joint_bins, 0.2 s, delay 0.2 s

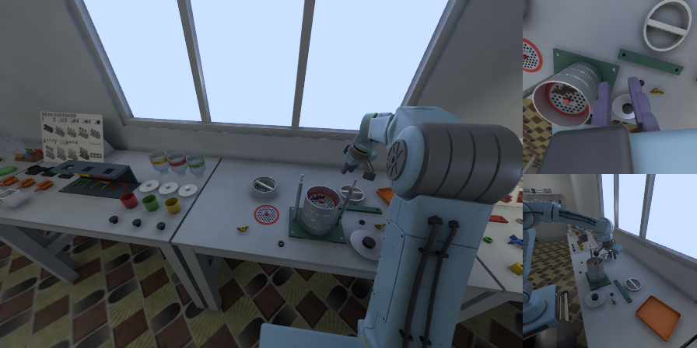R joints 0 21 -12 89 -3 68 -61, 599 -51 215, 24 12 -96, 42 -91 -1, 22. Torso joints 379. Camera 26 195 601, 79 10 -60, 12 -99 0

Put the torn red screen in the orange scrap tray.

107 113 121 149 119 107 183 78 128
